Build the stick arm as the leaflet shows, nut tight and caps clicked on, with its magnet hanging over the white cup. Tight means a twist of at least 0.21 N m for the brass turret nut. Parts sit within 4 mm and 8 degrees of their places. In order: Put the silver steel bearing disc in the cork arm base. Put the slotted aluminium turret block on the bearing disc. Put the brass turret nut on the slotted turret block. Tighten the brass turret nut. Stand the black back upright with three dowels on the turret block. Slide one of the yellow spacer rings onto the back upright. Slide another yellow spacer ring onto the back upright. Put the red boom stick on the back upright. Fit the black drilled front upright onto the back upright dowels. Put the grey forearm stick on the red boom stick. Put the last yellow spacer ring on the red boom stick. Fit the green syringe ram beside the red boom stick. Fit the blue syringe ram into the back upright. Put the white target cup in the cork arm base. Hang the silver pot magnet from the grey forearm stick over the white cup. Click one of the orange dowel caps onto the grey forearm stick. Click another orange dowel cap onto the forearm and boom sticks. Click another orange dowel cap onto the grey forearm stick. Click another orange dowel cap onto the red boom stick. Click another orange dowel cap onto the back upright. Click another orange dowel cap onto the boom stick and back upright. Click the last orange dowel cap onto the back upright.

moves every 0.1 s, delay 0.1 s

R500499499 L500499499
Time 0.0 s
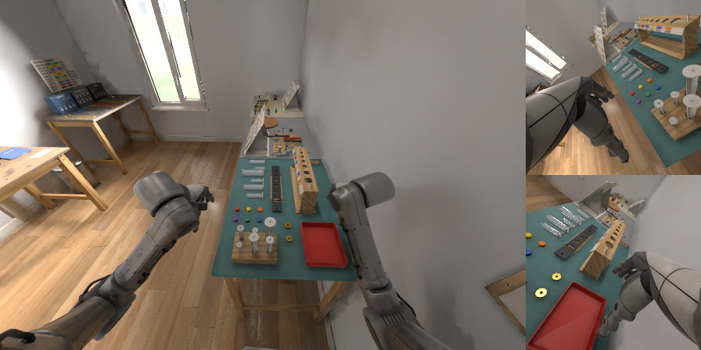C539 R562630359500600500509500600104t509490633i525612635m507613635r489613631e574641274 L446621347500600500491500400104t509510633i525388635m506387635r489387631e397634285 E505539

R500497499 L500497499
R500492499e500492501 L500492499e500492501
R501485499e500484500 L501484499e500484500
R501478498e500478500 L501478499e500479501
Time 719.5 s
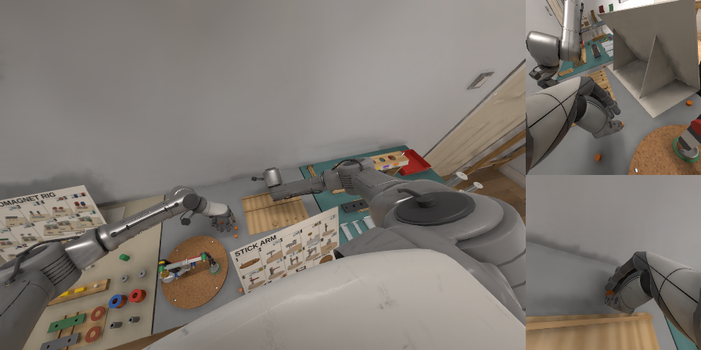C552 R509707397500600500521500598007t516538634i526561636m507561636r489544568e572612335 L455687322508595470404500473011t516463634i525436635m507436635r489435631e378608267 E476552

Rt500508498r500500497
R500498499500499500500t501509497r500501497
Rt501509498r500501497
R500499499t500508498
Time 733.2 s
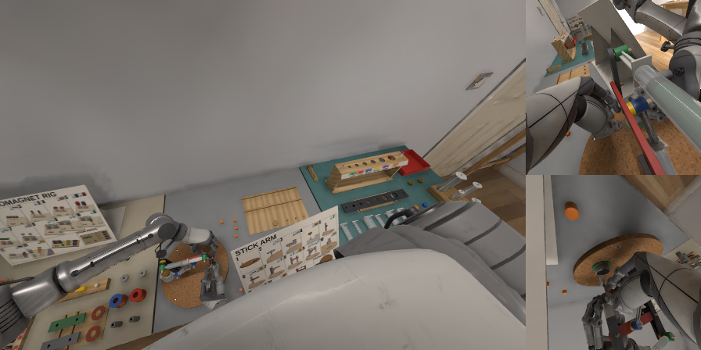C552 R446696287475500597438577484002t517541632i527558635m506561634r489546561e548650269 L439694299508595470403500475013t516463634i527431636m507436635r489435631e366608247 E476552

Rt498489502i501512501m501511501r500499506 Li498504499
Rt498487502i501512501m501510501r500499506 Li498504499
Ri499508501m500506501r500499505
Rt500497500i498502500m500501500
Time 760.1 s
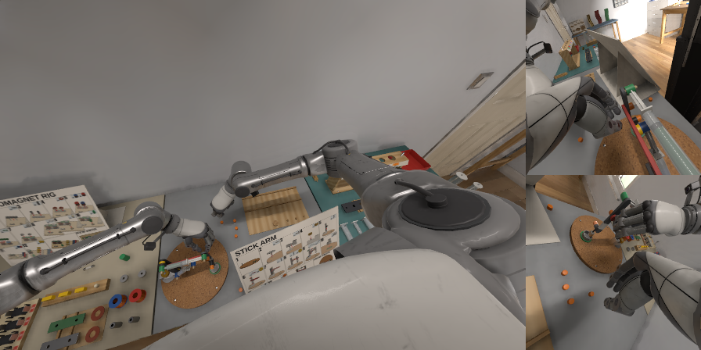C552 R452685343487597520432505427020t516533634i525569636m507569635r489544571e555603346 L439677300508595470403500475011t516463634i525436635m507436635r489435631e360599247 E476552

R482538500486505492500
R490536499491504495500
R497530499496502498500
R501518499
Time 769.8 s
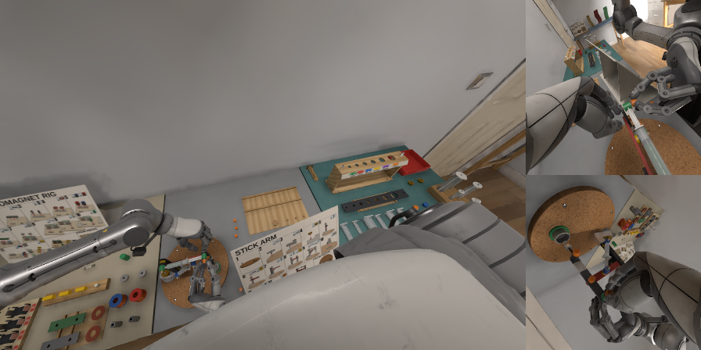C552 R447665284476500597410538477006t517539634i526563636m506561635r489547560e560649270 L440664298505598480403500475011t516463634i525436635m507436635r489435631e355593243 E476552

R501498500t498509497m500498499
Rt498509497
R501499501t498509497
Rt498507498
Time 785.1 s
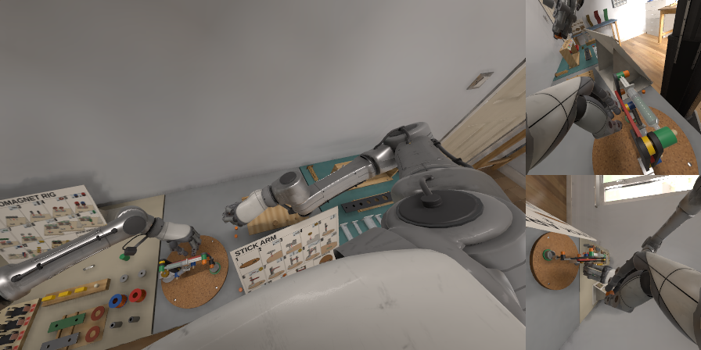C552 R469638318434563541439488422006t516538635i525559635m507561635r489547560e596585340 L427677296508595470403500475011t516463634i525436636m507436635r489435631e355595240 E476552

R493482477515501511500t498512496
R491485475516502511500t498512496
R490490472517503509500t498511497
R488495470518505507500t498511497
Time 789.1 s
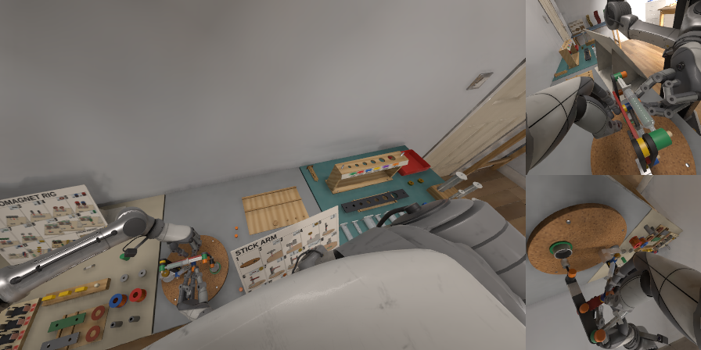C552 R436678280475500597421557479006t516538635i526559635m507561635r489547560e539648277 L428677296508595470403500475011t516463634i525436635m507436635r489435631e355595240 E476552

R501501500t497511497
R500500500t497512497
Rt497512496
R500499500t497512496i499495499
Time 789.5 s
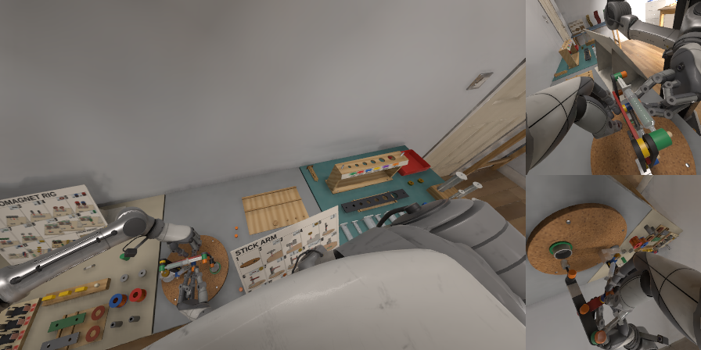C552 R435678280475500597421557479006t516537635i526559635m507561635r489547560e539648277 L428677296508595470403500475011t516463634i525436635m507436635r489435631e355595240 E476552

R501499501t497512496 Li500500501
R501499501t497512497
R501499501t497512496
Rt497512496
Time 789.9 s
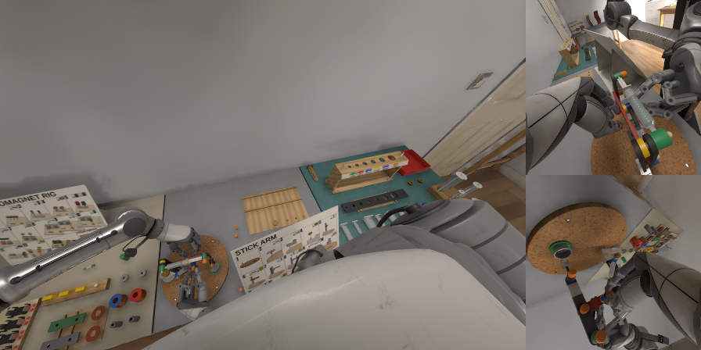C552 R435678281475500597421557479006t516538635i526559636m507561635r489547560e539648278 L428677296508595470403500475011t516463634i525436636m507436635r489435631e355595240 E476552

Rt497512496
Rt497512497i499495498
Rt497512497
Rt497512496
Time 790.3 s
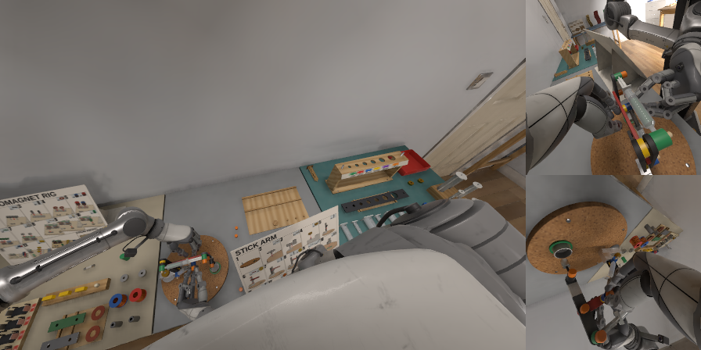C552 R435678281475500597421557479006t516538635i526558636m507561635r489547560e539648278 L428677296508595470403500475011t516463634i525436636m507436635r489435631e355595240 E476552

Rt497512496 Li500500499
Rt497512496
R501500500t498519493i498492497m499491496r500499501 L502500499
R501500501t499529488i496487494m499486493
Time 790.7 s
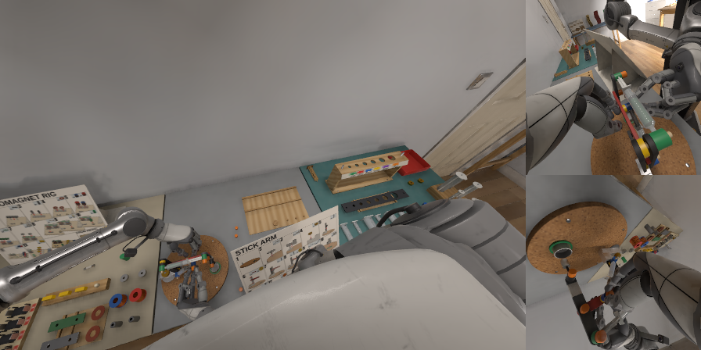C552 R435678281475500597421557479006t516538635i526559636m507561635r489547560e539648278 L428677296508595470403500475011t516463634i525436635m507436635r489435631e355595240 E476552

R500499502t500532486i496485493m499485492 L502499498i500500501
R500499503t500531486 L502499497
R500499503t500531487r500501499
R500500503t499531486 L502500497
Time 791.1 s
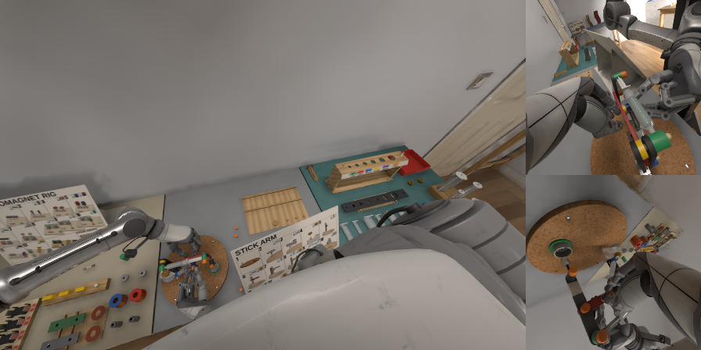C552 R435678281475500597421557479004t517539634i527558635m507560634r489546561e539648278 L428677295508595471403500475010t516463634i525437635m507436635r489435631e355595240 E476552

R500500504t499531486i496487494m498486493 L502500496
R500499504t500531486 L502500495i501498500
R500499505t499531487 L502500494
R500500505t499530487i495487494 L503501494
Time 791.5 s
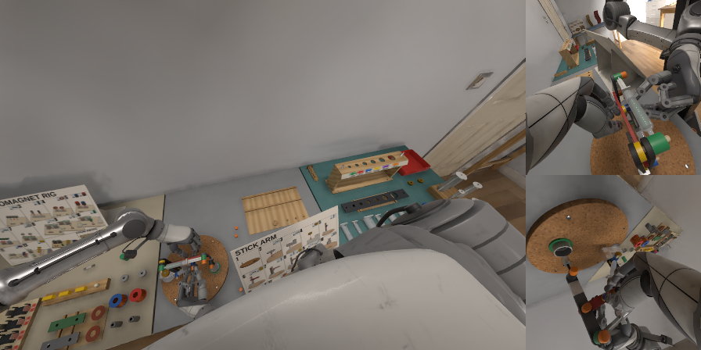C552 R434677282475500597421557479001t517540634i527557635m505559633r489547560e538648279 L428676295508595471403500475010t516463634i524438635m507436635r489435631e355595239 E476552

R500500506t499529487 L503501494
Rt499530487 L503500494i502497501
Rt499530487i497486494m501488495
Rt499530487i497485494 Li502496502
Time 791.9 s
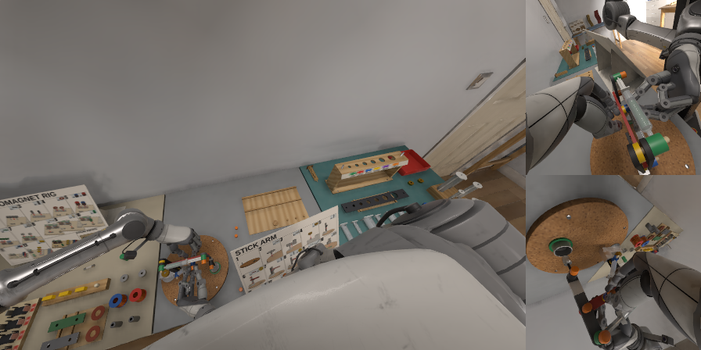C552 R434678282474500597421557479002t517540634i525558635m505558633r489547560e539648279 L428676295508596471403500475010t516463634i524438635m507436635r489435631e355595239 E476552

Rt498530487m500489496 Li503496502
R500500505500501500500t498530487
Rt498530486m499490496 Li503496501
Rt498530487
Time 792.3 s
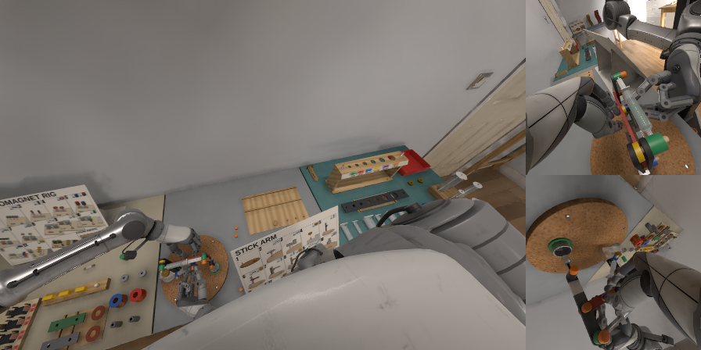C552 R434677282475500597421557479002t517540634i527557635m506558633r489547560e538648279 L428676295508596471403500475010t516463634i524438635m507436635r489435631e355595239 E476552

Rt498530487 Li503495501
Rt498531487
R501500506t498531487m499491497
Rt498531486 Li503495501
Rt498531486
Rt498531487
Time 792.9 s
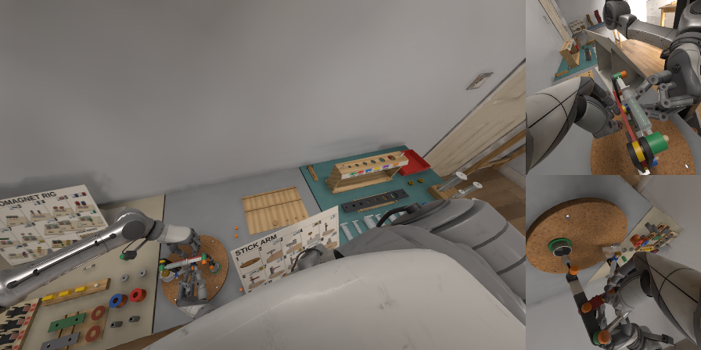C552 R434677282475501597421557479002t517540634i527557635m507558633r489547560e539648278 L428676295508596472403500475010t516463634i525437635m507436635r489435631e355595239 E476552

Rt498530487 Li503495502
Rt498530487
Rt498530486i495486493
Rt498530486
R501500504t498531486 L503500495
R501500502t498531486 L502500498
R502500500t498530487i496484493 L501500500i503495501
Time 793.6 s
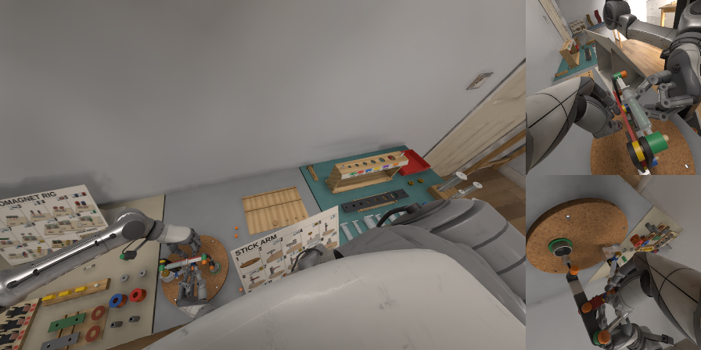C552 R435677282475501597421557479002t517540634i526558635m506558633r489547560e539648278 L428676295508595471403500475011t516463634i525436636m507436635r489435631e355595239 E476552

R502500499t498525490i496487494m500493497 L501500502
R502500498t499509497i498495498m500497499
Rt500499500i499502501m500499499
Rt500499500i500501500m500499499 Li500499500
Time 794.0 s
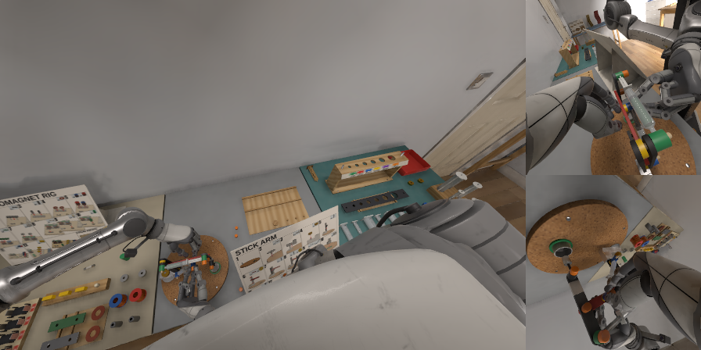C552 R435678281475500597421557480003t517540634i526558635m507560634r489547560e539648278 L428677296508595470403500475012t516463634i527433636m507436635r489435631e355595240 E476552

Rt500499500i500501500 Li499500500
Rm500500499 Li499501500
Rt500498499i499503499m500502499 Li499502500
Rt499495499i500509499m500507500r500499503 Li498503500
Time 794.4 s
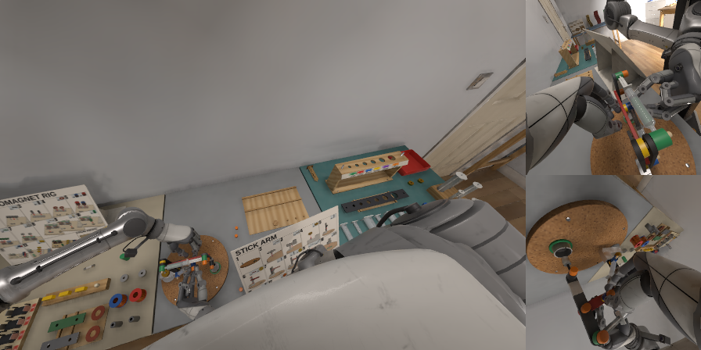C552 R435678281475500597421557480008t516537634i527560636m506561634r489547560e539648278 L428677296508595470403500475012t516463634i527433636m507436635r489435631e355595240 E476552

Rt499491499i501514499m500513501r500499505 Li498503499
Rt499493500i499511500m500512501r500499506 Li499502499
Rt499497501i499504501m500505502r500499506
Rr500499505
